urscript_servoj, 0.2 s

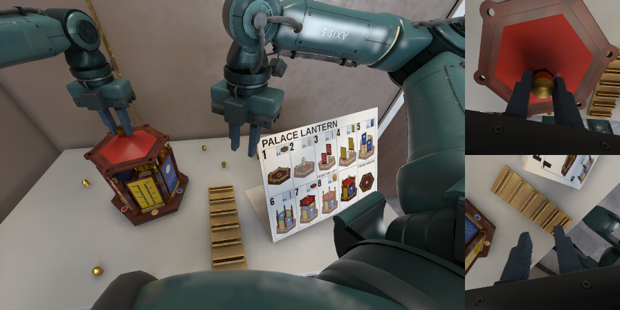R joints 113 53 -88 124 -66 99 -49, 338 -187 295, -1 0 -100, -85 -53 1, 28. L joints 110 4 -109 53 116 -90 16, 569 36 267, 0 1 -100, -48 -88 -1, 26. Torso joints 373. Base. Head -28 43. Camera 103 -39 527, 65 -34 -68, -46 -89 0
servoj([1.9730, 0.9209, -1.5301, 2.1635, -1.1583, 1.7343, -0.8506]) # right
rq_move(191) # right
servoj([1.9284, 0.0731, -1.9062, 0.9175, 2.0305, -1.5648, 0.2807]) # left
rq_move(196) # left
set_torso([0.373])
set_base([0.000, 0.000, 0.0000])
set_head([-0.4821, 0.7420])

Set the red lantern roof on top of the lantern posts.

servoj([1.9726, 0.9217, -1.5299, 2.1643, -1.1582, 1.7338, -0.8504]) # right
servoj([1.9240, 0.0705, -1.9051, 0.9165, 2.0271, -1.5601, 0.2825]) # left
rq_move(254) # left
set_base([0.000, 0.000, 0.0001])
set_head([-0.4808, 0.7420])
